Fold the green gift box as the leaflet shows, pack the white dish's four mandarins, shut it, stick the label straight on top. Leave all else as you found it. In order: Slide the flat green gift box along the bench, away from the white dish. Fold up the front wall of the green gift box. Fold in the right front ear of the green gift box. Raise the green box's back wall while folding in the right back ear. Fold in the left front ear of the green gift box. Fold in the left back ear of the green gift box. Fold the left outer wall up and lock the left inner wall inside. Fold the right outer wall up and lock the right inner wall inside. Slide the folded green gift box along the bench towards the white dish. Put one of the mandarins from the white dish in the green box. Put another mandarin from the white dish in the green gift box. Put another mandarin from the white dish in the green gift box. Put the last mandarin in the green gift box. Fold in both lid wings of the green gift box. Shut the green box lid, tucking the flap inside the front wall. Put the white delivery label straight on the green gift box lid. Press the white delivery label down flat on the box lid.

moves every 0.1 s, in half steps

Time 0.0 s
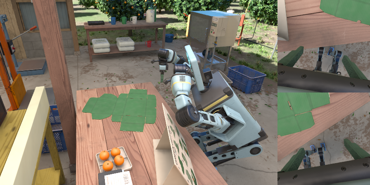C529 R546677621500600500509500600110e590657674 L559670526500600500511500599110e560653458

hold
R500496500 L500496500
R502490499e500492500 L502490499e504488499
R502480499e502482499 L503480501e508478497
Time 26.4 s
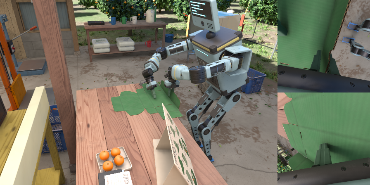C529 R533710598528578444464563569000e551644695 L563704602498600500597502525016e589627532

L502502499503500491500
hold
L499502498500500500484
hold
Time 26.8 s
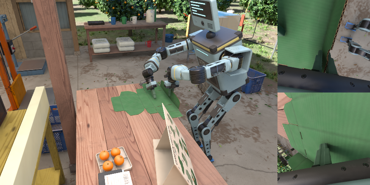C529 R533710598528578444464563569000e551644695 L563704602499600500597501525005e590628532

hold
hold
hold
hold
R499492534504504499500
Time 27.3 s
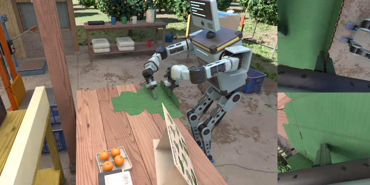C529 R533709599528578444464563569000e551644695 L562704602498600500597502525002e590628532

R494472567506510501500
R488470594504512502500e500464594
R492482604503510501500e509470597
R497494608503510501500e519480598
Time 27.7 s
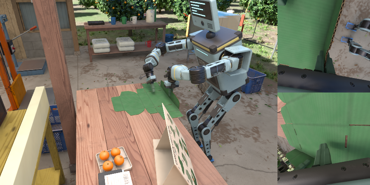C529 R531705619523580444470560574000e552638713 L563704602499600500597501525002e590628532

R501498607503510501500e526484598
R509502607503510501500e532484596
R519504608504512499500
R525502603503512501500
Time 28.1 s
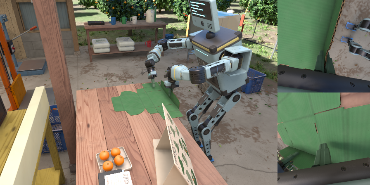C529 R534705642517581444476558578000e559635734 L563704602499600500597501525002e590628532

R535504599503510501500
R549506595
R560506583
R575506551e551486555
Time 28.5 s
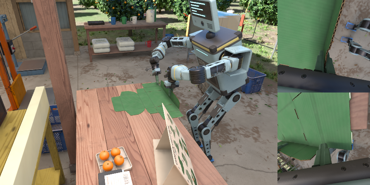C529 R546706661515582444479558579000e572632752 L563704602499600500597501525002e590628532

R583506512e531488532
R555504464
R514502431
R462498432
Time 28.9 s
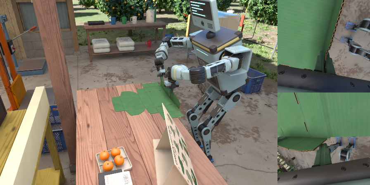C529 R554706652515582444478558579000e572632752 L563704602499600500597501525002e590628532

R428500449
R427500445
R444500427e451508427
R475498411e455502424
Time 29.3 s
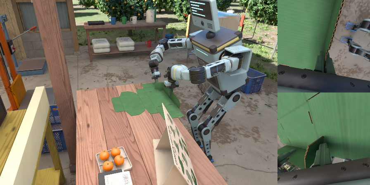C529 R541706639516582445479558579000e562635738 L563704602499600500597501526002e590628532

R502498410
R530500425501502502500
R545502444
R555500471
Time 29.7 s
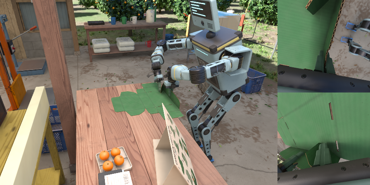C529 R547706624515582445479557580000e556636726 L563704602499600500597501526002e590627532

R557500491498500501500
R537500502e500494507
R508500504
R463492505496500498500
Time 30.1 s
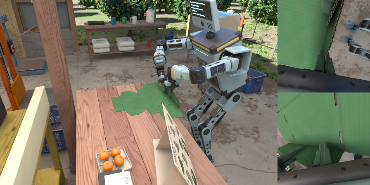C529 R553706624515582444479558579000e556635727 L563704602499600500597501525002e590628532

R427482513491500497500
R415476528489500495500
R418474540491500497512
R421476548489500498500
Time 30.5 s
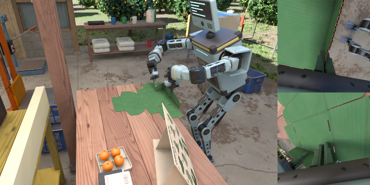C529 R535701631516577438480564574011e558636731 L563704602499600500597501525002e590628532

R422482549489500498540
R419488549489500498540
R415492542489498498540 L500500500
R411498528492500498540e488510467 L501492497507498500500
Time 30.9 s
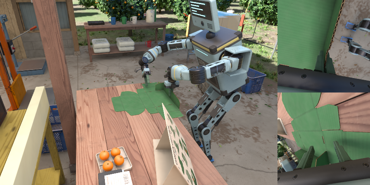C529 R517698641518571432481570569062e559639732 L563704602499600501597501525002e590628532

R411504514496500498500e478506445 L499482496513498501500
R412510501 L501476494517500503500
R420520495 L502478496517500503500
R448514479 L501484497514500503500
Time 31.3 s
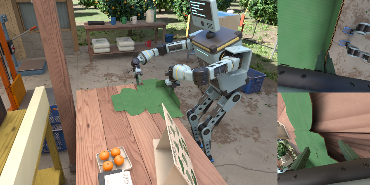C529 R499701641519570431482571568080e554642717 L563699601497599511597500526002e593627526

R485506462
R507502452
R513502451501500502460
R512504463500500500460 L499508503496500498500
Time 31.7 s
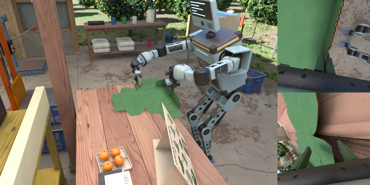C529 R500701631519571432481571568066e552643710 L563699601496599511597501526002e594627524

R506508479500502500460 L499518506491500497500
R501510494500502500460 L497524507487500494500
R503510493500500500460 L498526508487502494500
R501510494500500500469 L499518506491502497500
